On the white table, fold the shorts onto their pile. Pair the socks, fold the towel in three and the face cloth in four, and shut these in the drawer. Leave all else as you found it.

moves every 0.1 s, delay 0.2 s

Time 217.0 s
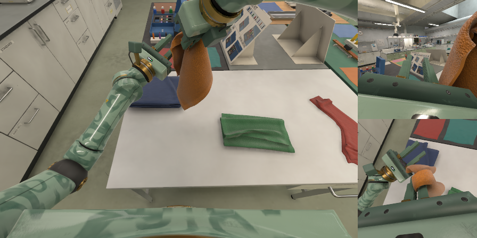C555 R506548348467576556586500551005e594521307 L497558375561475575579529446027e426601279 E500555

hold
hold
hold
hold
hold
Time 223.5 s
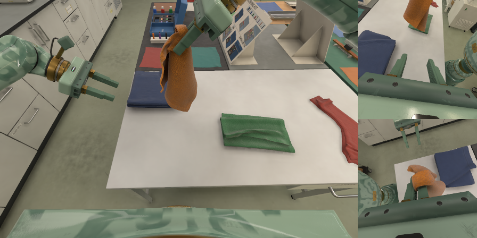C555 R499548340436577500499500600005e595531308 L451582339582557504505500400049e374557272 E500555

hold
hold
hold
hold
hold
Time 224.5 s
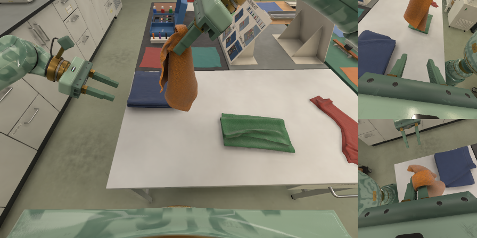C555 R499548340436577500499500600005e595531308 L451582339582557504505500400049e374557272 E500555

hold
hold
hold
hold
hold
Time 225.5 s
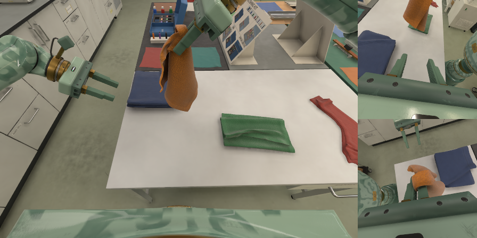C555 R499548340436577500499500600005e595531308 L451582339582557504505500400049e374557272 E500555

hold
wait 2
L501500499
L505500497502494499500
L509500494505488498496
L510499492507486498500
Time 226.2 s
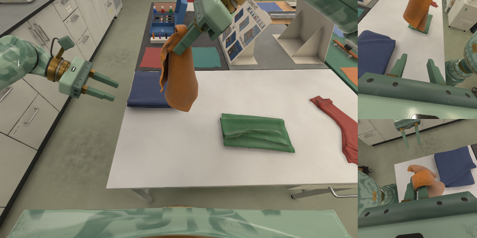C555 R499548340436577500499500600005e595531308 L452582339582557508508501400049e373557271 E500555

L511498493507486497495
L512499495506486497500
L512499495506486497500
L513499496506486497500
L514499496506486497495
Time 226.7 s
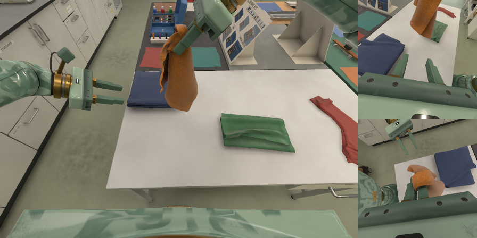C555 R499548340436577500499500600005e595531308 L457582336579551533532511406043e369555262 E500555

L514499497507486497500
L515499498507486497500
L516499499507486497500
L515498501507485497496e512531504
L515497503507484497500e518539505
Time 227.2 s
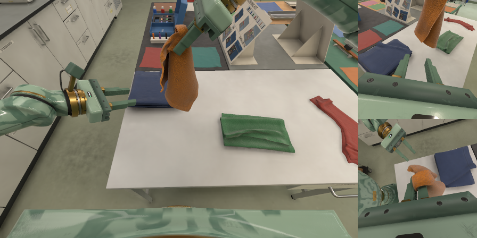C555 R499548340436577500499500600005e595531308 L465582334570542558556519419038e368556259 E500555

L516497503507484497500
L517499503507484497500
L518499503507484497496
L520499502507484497500
L519499501507485497500
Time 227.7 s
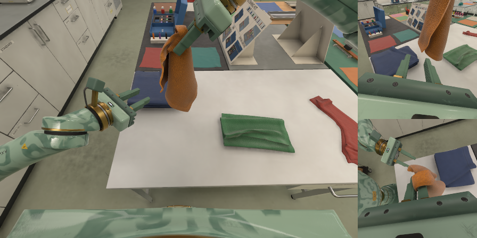C555 R499548340436577500499500600005e595531308 L475581336550528582579524444030e384585262 E500555

L512500500504491498500
hold
hold
hold
hold
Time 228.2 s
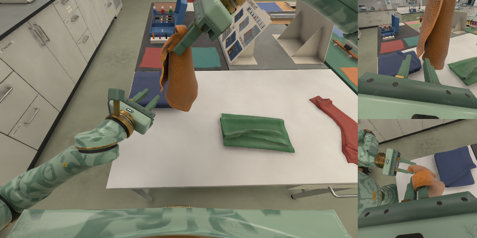C555 R499548340436577500499500600005e595531308 L480581336539521590587524457030e398598261 E500555

hold
hold
L500499500
hold
hold
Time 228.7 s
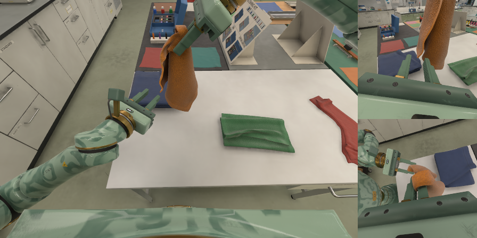C555 R499548340436577500499500600005e595531308 L480581336539522590587524457030e398598261 E500555

hold
hold
hold
hold
hold
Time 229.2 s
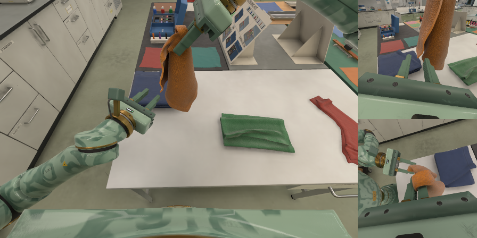C555 R499548340436577500499500600005e595531308 L480581336539522590587524457030e398598261 E500555

hold
hold
hold
hold
hold
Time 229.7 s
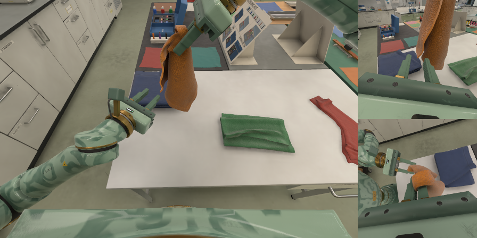C555 R499548340436577500499500600005e595531308 L480581336539522590587524457030e398598261 E500555

hold
hold
L505502508
L510505517
L512506521
L511505521
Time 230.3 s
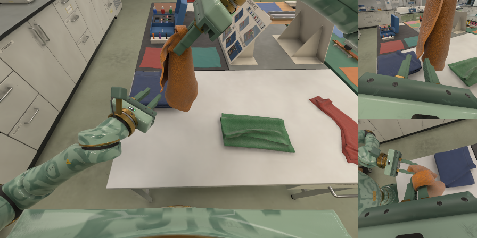C555 R499548340436577500499500600005e595531308 L482582339539522590587524457030e399598262 E500555

L511504521
L510505519
L506503511
hold
hold
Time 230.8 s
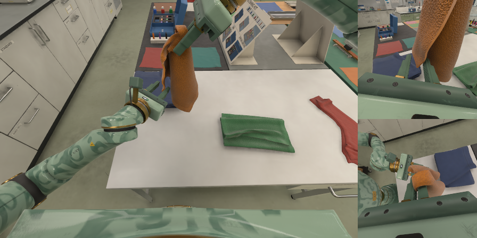C555 R499548340436577500499500600005e595531308 L488585350539522590587524457030e406599269 E500555

hold
L500500500
hold
hold
hold
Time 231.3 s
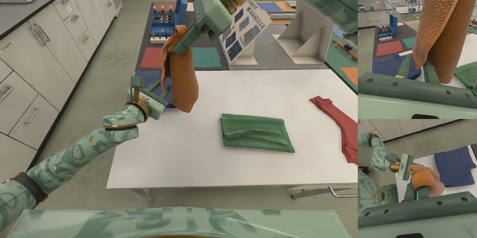C555 R499548340436577500499500600005e595531308 L488585350539522590587524457030e407599269 E500555

hold
hold
hold
hold
hold
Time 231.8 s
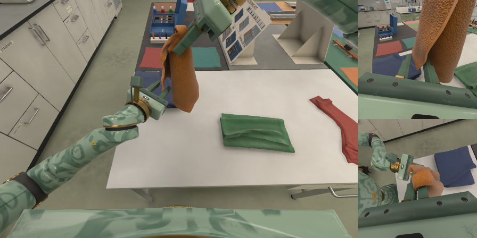C555 R499548340436577500499500600005e595531308 L488585350539522590587524457030e407599269 E500555

hold
hold
hold
hold
hold
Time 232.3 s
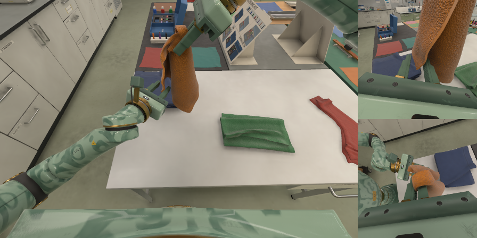C555 R499548340436577500499500600005e595531308 L488585350539522590587524457030e407599269 E500555

hold
hold
hold
hold
hold
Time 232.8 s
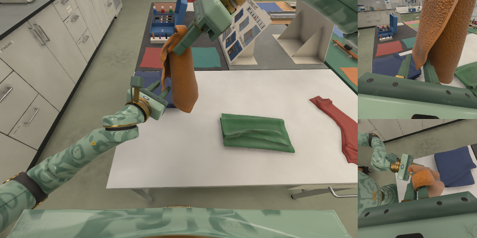C555 R499548340436577500499500600005e595531308 L488585350539522590587524457030e407599269 E500555

hold
hold
hold
hold
hold
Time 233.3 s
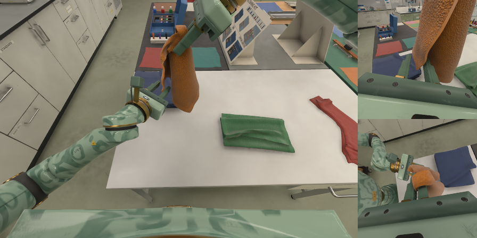C555 R499548340436577500499500600005e595531308 L488585350539522590587524457030e407599269 E500555

hold
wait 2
L502501502501500500497
L503502504501500500494
L503502504e501499505
L502501502
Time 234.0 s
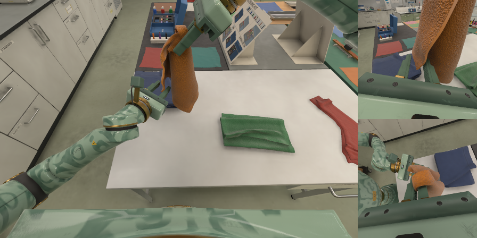C555 R499548340436577500499500600005e595531308 L488585351539521590587524457027e407599270 E500555

hold
hold
L500500500500500500494
L500500500
hold
